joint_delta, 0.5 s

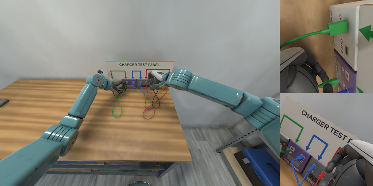R joints 80 36 -73 105 34 -53 67, 613 -57 129, 28 34 -90, 91 19 36, 11, tips 18 28 106, 17 65 108, 6 44 74. L joints 53 12 -19 72 54 -72 139, 684 89 65, 55 -83 -8, 2 -8 100, 0, tips 18 -36 106, 19 -55 107, 6 -45 63. Torso joints 262. Base. Head 0 43. Camera 169 0 472, 73 0 -68, 0 -100 0

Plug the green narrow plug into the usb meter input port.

R500500500500500500500501t500500501i500500500m500499500 L505498500488499503494501t501497499i501503498m500500500 B500500500
